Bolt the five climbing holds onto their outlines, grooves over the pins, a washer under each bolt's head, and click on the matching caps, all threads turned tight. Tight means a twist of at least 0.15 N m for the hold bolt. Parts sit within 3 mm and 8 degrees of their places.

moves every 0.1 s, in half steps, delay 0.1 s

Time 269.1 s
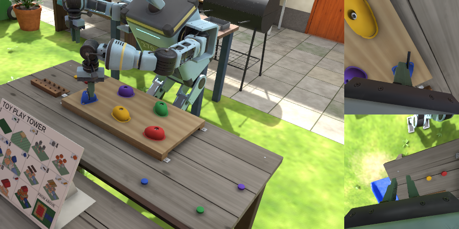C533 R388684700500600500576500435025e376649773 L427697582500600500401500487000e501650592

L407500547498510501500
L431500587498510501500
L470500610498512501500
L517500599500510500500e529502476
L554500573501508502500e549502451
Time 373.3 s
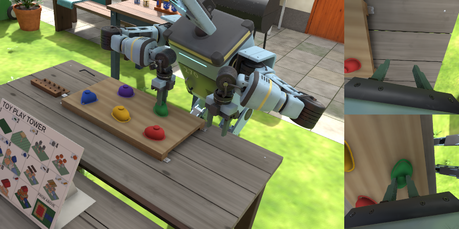C533 R509700584501600499561500580036e446646629 L560683515500600499568499427062e634650508

hold
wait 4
R494496502500502500526
R470474518500516500500
R441452536500530500500
R413452551500544500500
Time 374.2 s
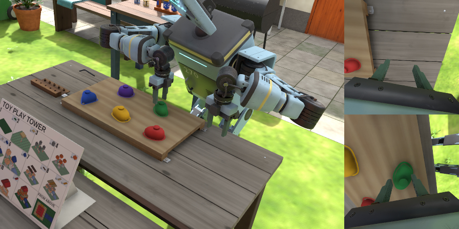C533 R503695588501600499569500572062e442643635 L560683515500600499569500427062e634650508

R397466561500554500500e449482617
R391474566500558500500e456486631
R391474566500558500500e468488633
R391472566500556500500
R392472566503556501500
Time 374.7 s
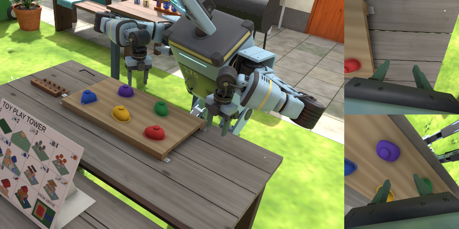C533 R475686605501600498596499529061e432640670 L560683515500600499569500427062e634650508

R395476562503554501500
R402476557500552500500
R416480550500544500500
R429482543501538502500
R442486533501530502500
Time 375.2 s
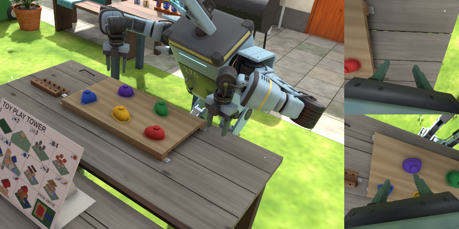C533 R452681618501600499599499488061e433642691 L560683515500600499568499427062e634650508

R454490526501522502500
R470494518502516499500e506494521
R483496511502510499500
R493498503
hold
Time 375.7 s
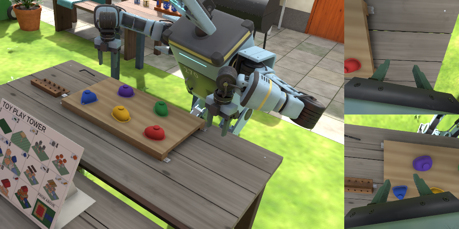C533 R443679624500600500596500471061e435642699 L560683515500600499569499427062e634650508

R500500500
hold
hold
hold
hold
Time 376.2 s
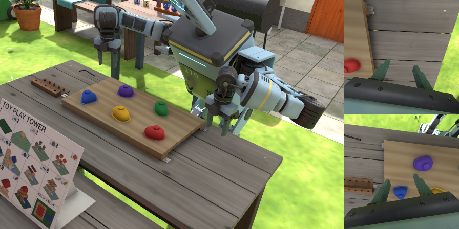C533 R443679624500600500596500472061e435642699 L560683515500600499569499427062e634650508

hold
hold
hold
hold
hold
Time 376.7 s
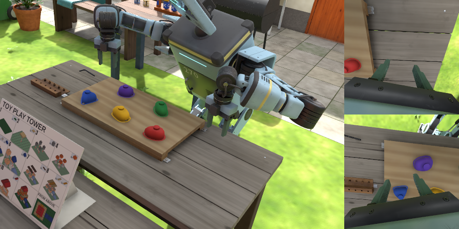C533 R443679624500600500596500472061e435642699 L560683515500600499568499427062e634650508

done
